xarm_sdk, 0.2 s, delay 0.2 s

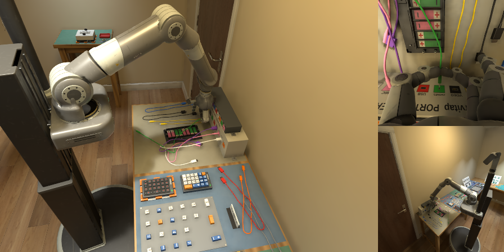R 656 133 865, 2 0 -100, 19 98 1, 0, tips 0 -12 159, 30 94 176, 0 8 161, -30 105 172. Base. Camera 150 -727 1716, 33 66 -68, 92 -39 7
arm.set_servo_cartesian([655.9, 132.8, 865.4, 179.6, 1.0, 169.1])
arm.set_gripper_position(0)
arm.move_thumb(0.0, -11.9, 158.9)
arm.move_index(30.3, 93.6, 176.4)
arm.move_middle(0.0, 7.8, 161.3)
arm.move_ring(-30.3, 105.0, 172.2)
base.move(0.0, 0.0, 0.0)

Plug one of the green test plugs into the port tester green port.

arm.set_servo_cartesian([667.7, 131.3, 859.0, 180.9, 1.9, 168.8])
arm.move_thumb(0.0, -0.8, 151.7)
arm.move_index(30.3, 93.4, 177.0)
arm.move_middle(0.0, -10.1, 149.2)
arm.move_ring(-30.3, 107.3, 170.7)
base.move(0.2, 0.0, 0.0)
